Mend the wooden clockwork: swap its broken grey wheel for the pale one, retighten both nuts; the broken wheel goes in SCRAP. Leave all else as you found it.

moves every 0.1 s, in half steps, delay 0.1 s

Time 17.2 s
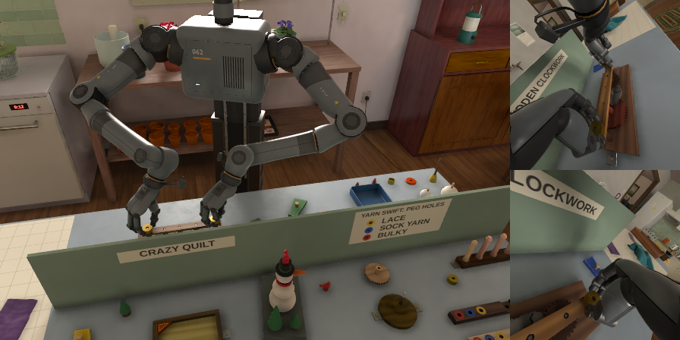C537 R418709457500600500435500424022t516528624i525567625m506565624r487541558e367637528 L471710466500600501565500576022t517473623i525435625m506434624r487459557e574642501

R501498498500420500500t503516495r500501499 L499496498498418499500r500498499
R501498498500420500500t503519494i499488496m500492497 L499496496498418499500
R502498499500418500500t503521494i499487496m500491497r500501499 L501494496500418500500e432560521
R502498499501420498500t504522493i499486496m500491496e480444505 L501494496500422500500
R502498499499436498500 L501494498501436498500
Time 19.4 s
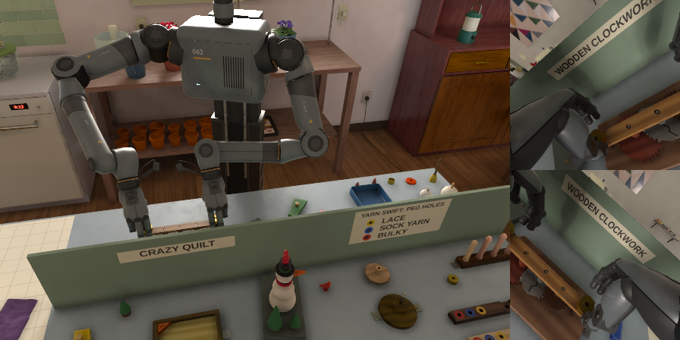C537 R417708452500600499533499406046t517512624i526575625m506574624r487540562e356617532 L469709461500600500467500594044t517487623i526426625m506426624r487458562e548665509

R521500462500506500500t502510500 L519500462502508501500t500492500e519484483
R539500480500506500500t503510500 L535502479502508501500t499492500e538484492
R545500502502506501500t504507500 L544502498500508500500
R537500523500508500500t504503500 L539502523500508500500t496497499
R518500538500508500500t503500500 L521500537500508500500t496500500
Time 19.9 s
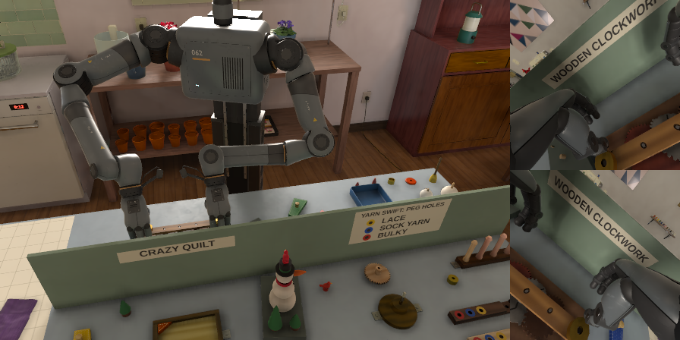C537 R422708445500600500529500404037t516522623i526575625m506574624r487540566e360620526 L474709454500600500473500596036t519478624i526425625m506425624r487459566e553662507

R493498540500508500500t500498500 L495500540500508500500t497503500
R474500532500506500500t499497500 L476500535501508498500t498505501
R462502518500506500500 L461500520501508498500t500507501
R452504501500508500500t496494501 L451500503500508500500t504508501
R452504478501508502500t493495500 L453500483499508502500t508504501
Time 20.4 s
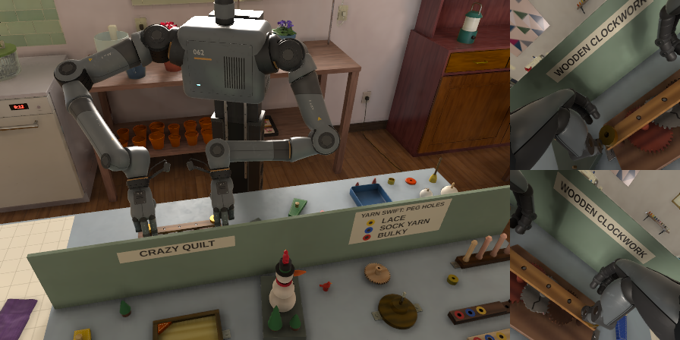C537 R422708453501600500523499403037t522521623i526575625m506574624r487540566e357619531 L474709462501600500479500598038t509480623i526425625m506425624r487459566e556663510

R461506460501506502500t492500500 L465502461500508500500t509498500e480490474
R491506452500504500500t493507499 L491502452500508500500t507495500
R522504458500504500500t497508500 L518502457500506500500t504493500
R539496478500506500500t500508500 L537500477499506502500t501494500
R546494500498506499500t502506500 L544498500499506502500t499495500
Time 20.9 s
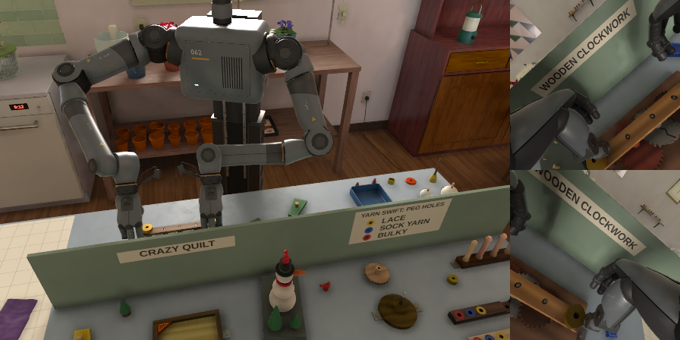C537 R416709446500600501516500401043t512515623i526575625m506574624r487540566e359620529 L468709455501600500487500599042t521484624i526425625m506425624r487459566e552661504

R537498523498506499500t504503500 L535500522500506500500t496498500
R519500536500506500500t504500500 L521500537500508500500t495502500
R495502540500506500500t504497500 L499502541500510500500t496506500
R475502537499508502500t502494500 L477502537500508500500t498509501
R461500522499508502500t500492501 L460500524500508500500t500510501e476506489
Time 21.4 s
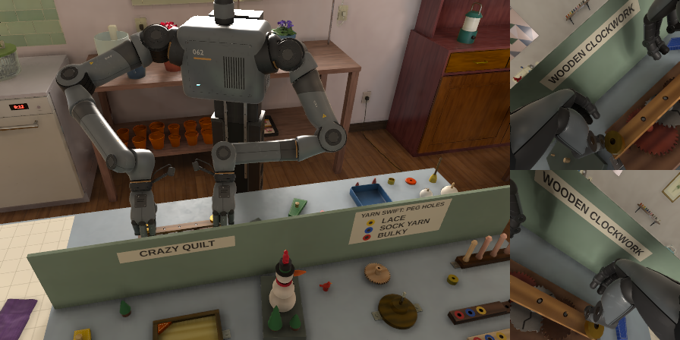C537 R424708450501600500511500401032t518526623i526575625m506574624r487540566e359622529 L476709459500600500494500600031t516474623i526425625m506425624r487459566e561659509

R449500503500506500500t496492501 L448498508500508500500t504510501
R449502482502506501500t493494500 L450500484500508500500t507504501
R461504462502506501500 L464502465500508500500t507498500
R492504454500506500500t495506499 L491502456500506500500t505494500
R522500458500506500500t498507500 L518502459500506500500t502493500
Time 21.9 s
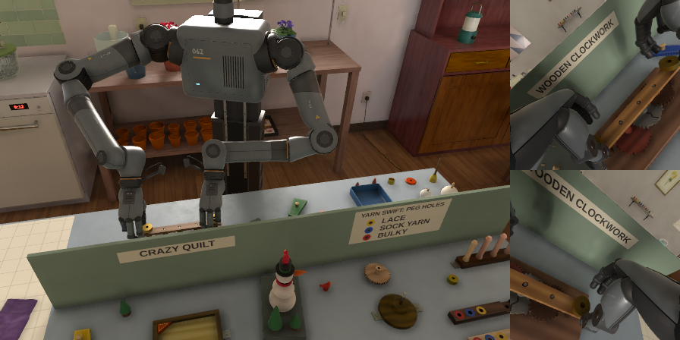C537 R414708451500600500504500400046t516512624i526575625m506574624r487540566e357620532 L466709460500600500502500600047t517489624i526425625m506425624r487459566e555660505

R542496476499506502500t500507500 L537500479499506502500t500493500
R546496498498506499500t504506500 L544500498500506500500t497494500
R540498521498506499500t505502500 L538500521500508500500t495499500
R521500537500506500500t505499501 L525502536500508500500t495504500e536488514
R499502541500506500500t503497501 L500502544500508500500t496507501
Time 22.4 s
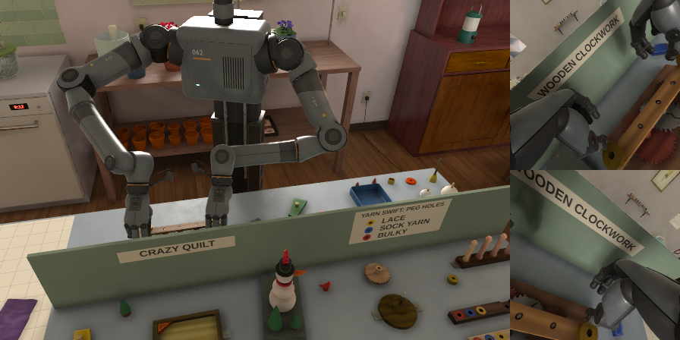C537 R422708446500600500499500400035t515523623i526575625m506574624r487540566e361624527 L473709455500600500507500600032t520474623i526425625m506425624r487459566e562657506

R475500539500508500500t502495501 L476500541500510500500t498509501
R461500522500508500500t499494501 L459500528500510500500t500509501
R449502503499506502500t497494501 L449500511500508500500t505506501
R452502480499506502500t494498500 L454500487500506500500t506500501
R463504461500506500500t494504499 L466502466502508501500t506496500
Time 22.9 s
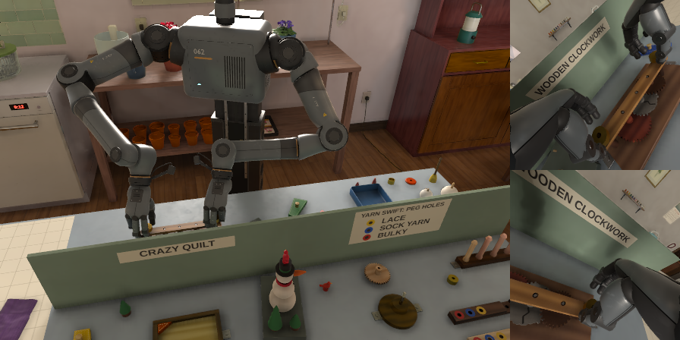C537 R418707454500600500493500400045t522513624i526575625m506574624r487540566e358622532 L469709463500600500515500599046t513488624i526425625m506425624r487459566e561658506

R494502455500506500500t496507499 L491502456502508501500t504493500
R522500458500506500500t499508499 L518502459499506502500t502492500
R539496478500506500500 L535500479499506502500t499494500e530478496
R546496498500506500500t504505500 L544502498500506500500
R540498519500506500500t505500501 L536500518500508500500t496501499
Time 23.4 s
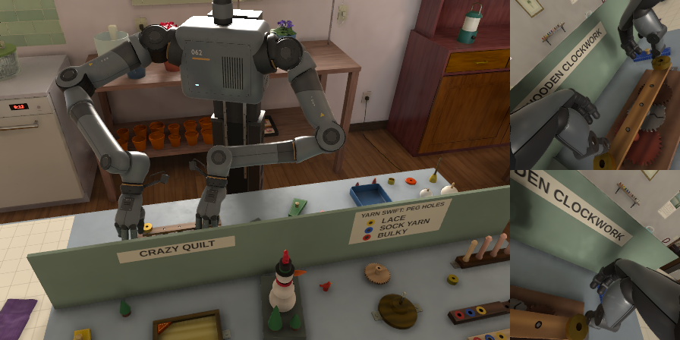C537 R415708445500600500486500401036t512522623i526575625m506574624r487540566e361624528 L468709454500600500521500598037t521479624i526425625m506425624r487459566e561655502

R523500536500506500500t504497501 L523502536500508500500t497504500
R499502541500506500500t503495501 L500500544500508500500t498507500
R477502537500506500500t501495500 L478500542500508500500t500507501
R459502520500508500500t499495500 L461500527500508500500
R452502501500508500500t497498500 L452500509500508500500t503500500
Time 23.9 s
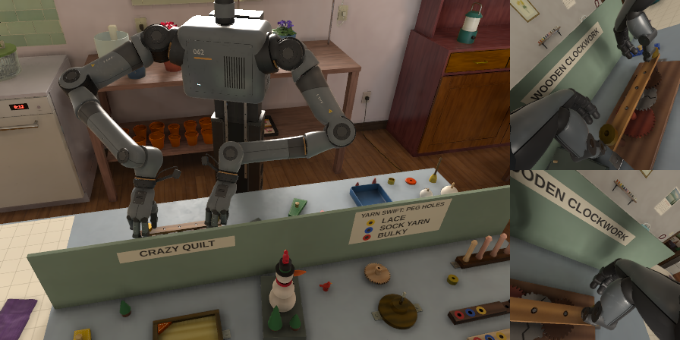C537 R420708453500600500481500402039t520519624i526575625m506574624r487540566e360625529 L473709461500600500528500596041t514483623i526425625m506425624r487459566e567654506

R458502480500506500500 L457500484500508500500t504496500
R473500461500506500500t498506500 L470502467500508500500t502495500e478494475
R500500456500506500500t500507500 L495502459499506502500t501494500e496486478
R523500461500506500500t501507500 L516502463500506500500t499495499
R539498478500506500500t503505500 L533500478500508500500t498497499
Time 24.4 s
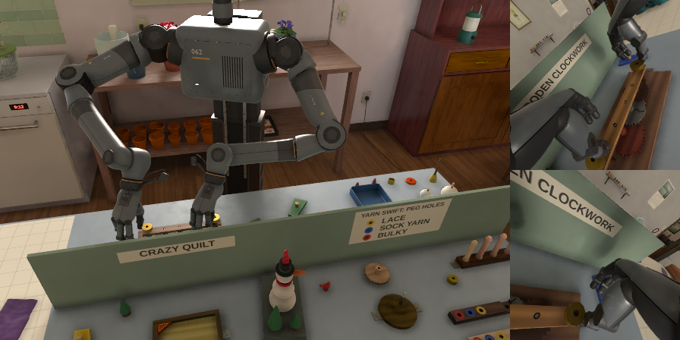C537 R411708448500600500474500403041t514517624i526575625m506574624r487540566e359624530 L463709458500600500535500594040t519482624i526425625m506425624r487459566e560654501

R544498498500506500500t503501500 L541500495500508500500t497500500
R536498518498506499500t503498500 L537502516500508500500
R522498533498506501500t501496500 L523502536500508500500t498505501
R497500541500506500500t500495500 L500500544500508500500t499507501
R478500535500506500500t499495500 L480500542499508502500t501507501
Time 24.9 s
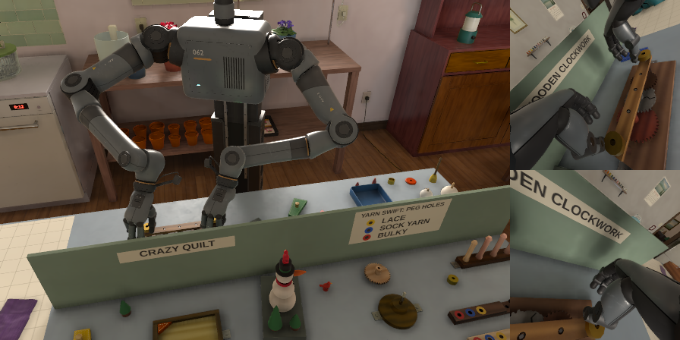C537 R421708448500600500469500405036t518523623i526575625m506574624r487540566e363627526 L472709457500600500541500591035t515477623i526425625m506425624r487459566e569650503

R461500520500506500500 L463500527499508502500
R454502502500506500500t497499500 L454500510500508500500t504499500
R458502480500506500500t497503500 L458502486500506500500t504495500
R473500461500506500500t499506500 L469502469500506500500t502494499e476494475
R500500456500506500500t501506500 L494502461500508500500t500493499
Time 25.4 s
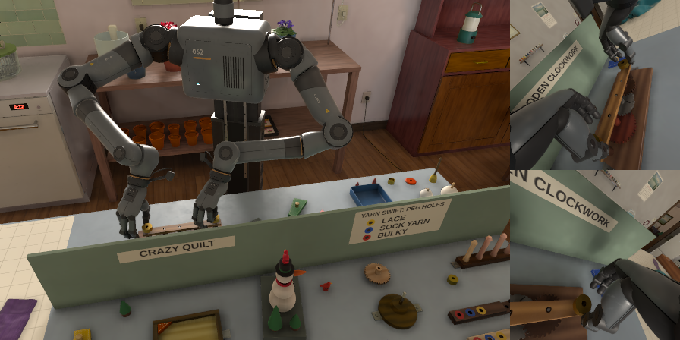C537 R412708453500600499463500407045t515514623i526575625m506574624r487540566e359625531 L464709463500600500548500588045t518487624i526425625m506425624r487459566e564653502

R521500462500506500500t502505500 L515502463500508500500
R539500480500506500500t503503500 L532500476500506500500t498498500
R544498498500506500500 L541502493500506500500t497501500
R536498520500506500500t502497501 L539502517500508500500t497504501
R521500535500506500500t501496501 L526502534502508501500t498507501
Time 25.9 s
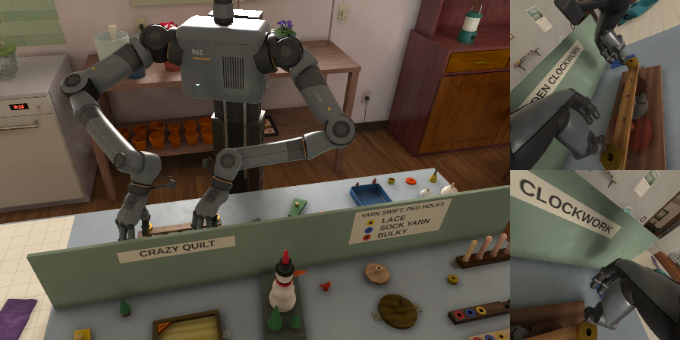C537 R416708445500600500458500409035t517524623i526575625m506574624r487540566e364627525 L467709454500600500553500585033t518475622i526425625m506425624r487459566e567648499

R499502541500506500500t500495501 L503500542502508501500t499508501
R483500539499506502500t499495500 L486500544500508500500t501506501
R485502531t498497500 L488500536t503502501
R496504522500502500500t497500500 L499502525
R503502511t498501500 Lt502498500
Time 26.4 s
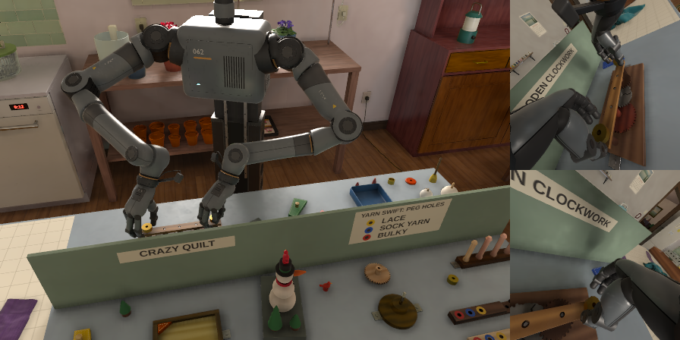C537 R418708455500600499454499411041t518517624i526575625m506574624r487540566e362627528 L470709464500600500559500581043t515485624i526425625m506425624r487459566e571647503

Rt499502500 L505500504t501497499
R504498499
hold
hold
hold
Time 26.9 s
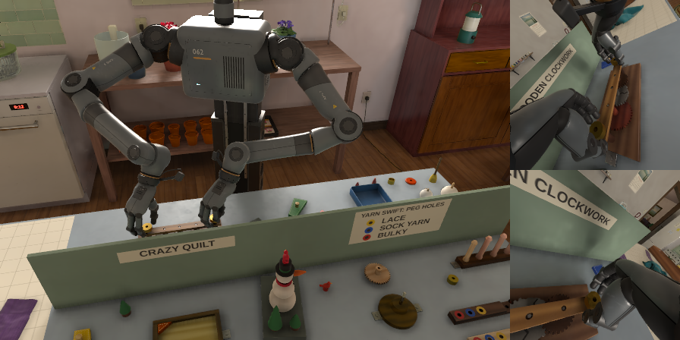C537 R418708456500600499453499412040t516518624i526575625m506574624r487540566e362628529 L470709466500600500559500581039t517481623i526425625m506425624r487459566e572648504

R500498500500496500500t500506500i499494500m500496501 L502500501499498502500t500496500i500505500m500505500
R502498501500494500500 L504498501499494502500
R501498502502494501500t500506499i499494499m500495500 L504498501500494500500m500505500
R501498502500492500500t500506500i499494500m500494500 L499500502500492500500t500497500i500505500m500505500
R500500500500490500500t500505500i499495500m500494500 L498500501500490500500t500497500m500505500
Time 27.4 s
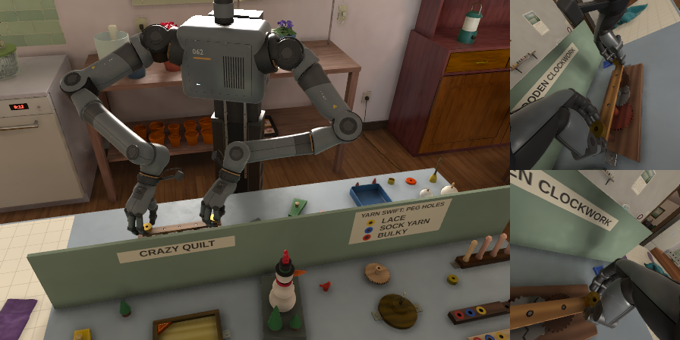C537 R418708457500600500456500410029t516524624i526569625m506570625r487540566e361627529 L471709466500600500556500583031t517478623i526430625m506430624r487459566e572648505

R500500500500488500500t500499500i500495500m500495500 L500500500500488500500t500497500i500505500m500505500
R500500500500482500500t501504499i500499499m500498499 L501498498500482500500t500499500i500505500m500505500e490510499
R499502502500478500500t501511497i500497499m500497498r500501498 L500500500500478500500i500501500m500501500
R499502502501474498500t502518495i500495498m500495497r500500497 L500500500500474500500t500493499i500502499m500502499r500500499
R498500499500470500500i500493498m500494497 L500500500500470500500t501486497i500504498m500504498r500500497
